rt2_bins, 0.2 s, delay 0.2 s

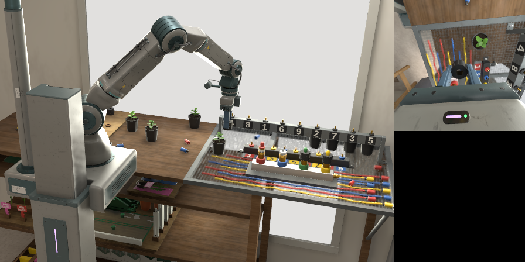R 431 -406 174, -1 0 -100, 100 1 -1, 36. Base. Camera -1423 -758 962, 89 23 -40, 26 -97 3

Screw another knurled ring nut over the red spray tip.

0 119 91 127 127 127 138 195 128 128 128
